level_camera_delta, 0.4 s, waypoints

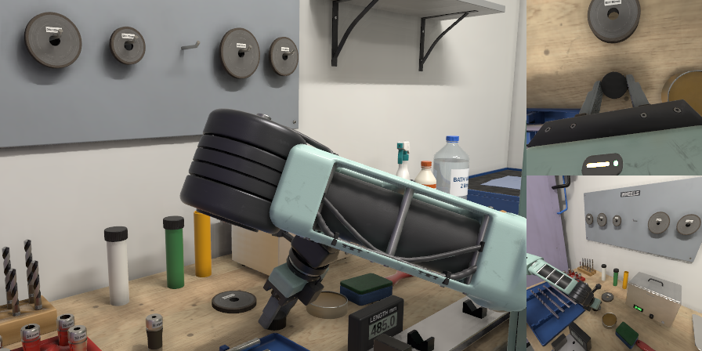R 20 391 820, -39 86 32, 63 0 77, 43. Camera 1311, 0 16 99, 100 0 0

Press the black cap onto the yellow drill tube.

R497488507500500500490
